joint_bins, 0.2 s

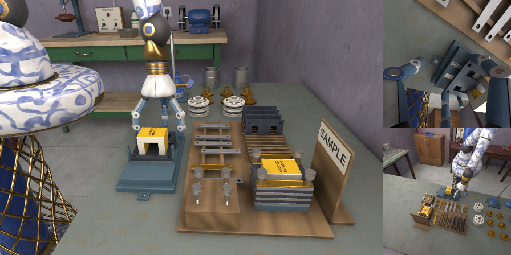R joints -33 41 -26 129 27 16 76, 397 14 36, 0 -17 -99, 0 -99 17, 100, tips 0 -56 148, 54 26 147, -53 25 147. Torso joints 576. Base. Camera 541 -579 355, -9 88 -47, 100 8 -3

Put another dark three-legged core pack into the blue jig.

129 128 128 128 128 128 127 153 128 128 128 128 128 128 128 128 128 128 128 128 128
